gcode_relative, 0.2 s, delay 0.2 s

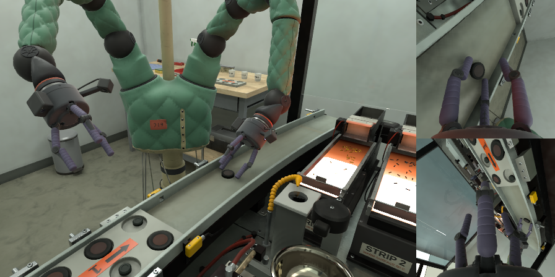R 716 -131 135, 61 55 -58, -43 -39 -82, 75. L 566 160 -3, 46 -66 -60, 34 -49 80, 56. Camera 1196 27 369, -91 11 -41, 12 99 1

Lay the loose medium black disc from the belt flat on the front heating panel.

T2 G91 G1 X0.0 Y-0.2 Z-0.4 A0.0 B0.1 C-0.1 S36.8
